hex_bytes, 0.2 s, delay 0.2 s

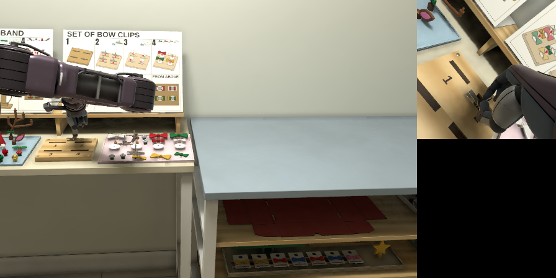R -421 529 1275, 5 100 -2, -32 4 95, 0, tips 14 30 90, 16 44 92, 5 36 60, -8 34 54, -18 33 48. Base. Camera 578, 1 38 92, 100 -3 0

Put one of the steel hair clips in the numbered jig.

8C78958168087F47F0FFF800800800800800800800800800800800800800800800800800800
